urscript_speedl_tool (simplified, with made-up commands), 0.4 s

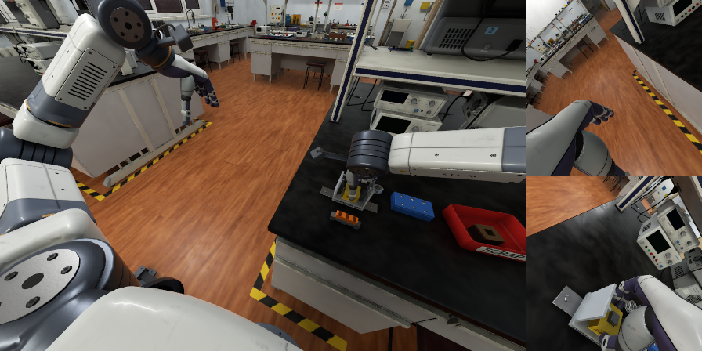R 270 398 350, 17 98 -9, 46 0 89, 42, tips 14 17 124, 24 74 125, 6 74 125, -10 43 56, -22 41 51. L -168 207 465, 0 100 0, -44 0 -90, 96, tips 15 12 123, 21 -106 124, 4 -106 125, -13 -107 122, -28 -104 102. Base. Camera 449, 0 70 72, 100 0 0

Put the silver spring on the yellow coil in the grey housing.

right: speedl(in_tool([-0.012, 0.000, -0.063, 0.00, 0.00, 0.00]), a=5)
right: rq_move(103)
right: set_thumb([0.003, -0.010, 0.000])
right: set_index([0.000, 0.017, 0.000])
right: set_middle([0.000, 0.017, 0.000])
right: set_ring([0.000, -0.003, 0.011])
right: set_little([0.001, -0.005, 0.017])
left: speedl(in_tool([0.000, 0.000, 0.000, 0.00, 0.00, 0.00]), a=5)
left: rq_move(0)
left: set_thumb([0.000, 0.000, 0.000])
left: set_index([0.000, 0.000, 0.000])
left: set_middle([0.000, 0.000, 0.000])
left: set_ring([0.000, 0.000, 0.000])
left: set_little([0.000, 0.000, 0.000])
set_base([0.000, 0.000, 0.000])
